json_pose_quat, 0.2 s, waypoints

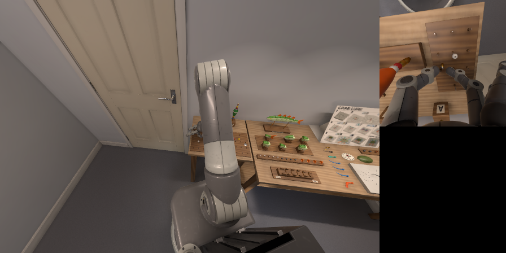R 530 -135 53, 0 0 -100, 55 83 0, 15, tips 0 -20 176, 30 125 157, 0 18 178, -30 125 157. Camera 13 135 871, 61 -18 -77, -29 -96 0
{"arm": {"position": [0.530, -0.135, 0.053], "rotation": [0.001, 0.288, 0.958, -0.001], "gripper": 0.015, "thumb": [0.000, -0.020, 0.176], "index": [0.030, 0.125, 0.157], "middle": [0.000, 0.018, 0.178], "ring": [-0.030, 0.125, 0.157]}}

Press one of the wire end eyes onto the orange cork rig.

{"arm": {"position": [0.529, -0.135, 0.045], "gripper": 0.014, "thumb": [0.000, -0.020, 0.175], "index": [0.030, 0.125, 0.156], "ring": [-0.030, 0.124, 0.157]}}
